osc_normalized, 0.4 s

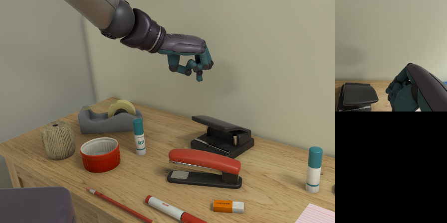R 352 500 227, 29 17 -94, 92 23 33, 0, tips 21 44 80, 17 48 125, 6 44 75, -10 40 66, -22 38 60. Camera 337 -293 487, -7 92 -40, 100 5 -8

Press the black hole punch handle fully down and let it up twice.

done
